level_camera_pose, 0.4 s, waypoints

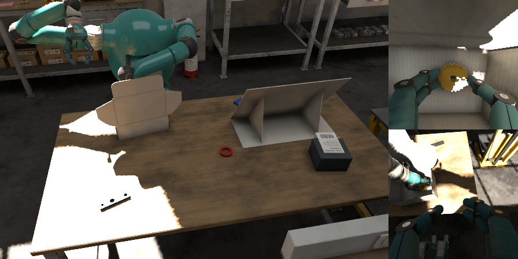R -488 642 1178, 10 82 -56, -99 0 -17, 36, tips 0 -27 145, 12 26 147, -12 26 147. L -273 879 1043, 0 99 -14, -94 -5 -32, 48, tips 0 34 145, 12 -31 146, -12 -31 146. Base. Camera 902, 0 66 75, 100 0 0
R378660544510582444401500483036t500500500i500500500m500500500 L432720511500599486406495468048t500500500i500500500m500500500 B500500500

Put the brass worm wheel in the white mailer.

R378660544510582444401500484036 L432720511501599485406496467046t500501500i500499500m500499500
